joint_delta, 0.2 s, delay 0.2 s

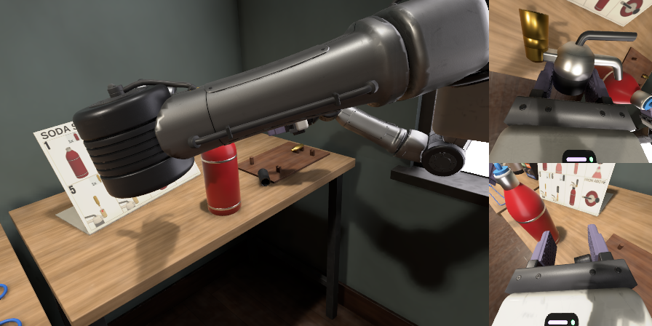R joints 15 9 -17 105 44 -44 -29, 576 -70 197, 72 65 -24, 67 -74 1, 54. L joints 70 53 -79 96 65 -57 -123, 618 289 220, 48 -19 -86, 11 -96 27, 52. Torso joints 381. Base. Camera -56 693 518, 64 -65 -40, -73 -67 -8

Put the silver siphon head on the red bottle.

R500500500500499500500500 L481510525615283557617490 B500500500
